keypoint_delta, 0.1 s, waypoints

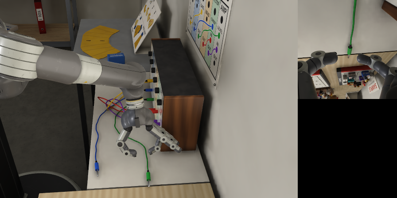R 1 769 772, 16 92 -37, 99 -14 9, 39, tips 0 -32 157, 30 125 157, 0 30 160, -30 125 157. Camera 835, 2 57 82, 100 -3 0

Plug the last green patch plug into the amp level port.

R518529471512498502487502500t500505500i500500500m500492500r500500500
